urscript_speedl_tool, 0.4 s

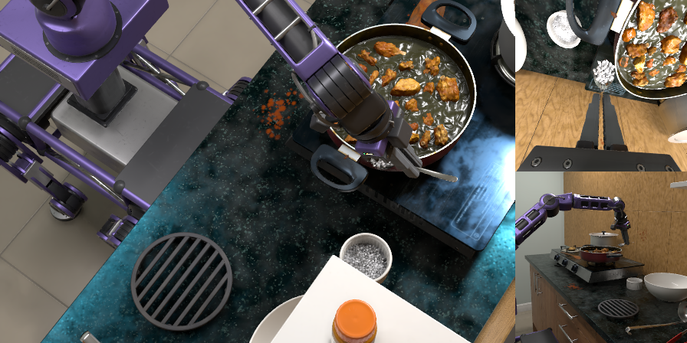R 148 1197 536, 47 88 -9, 34 -8 94, 5. Camera 1444, -7 91 41, 100 7 0

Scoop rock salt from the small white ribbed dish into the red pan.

speedl(in_tool([0.030, 0.234, -0.002, 0.13, -0.05, 0.43]), a=5)
rq_move(254)
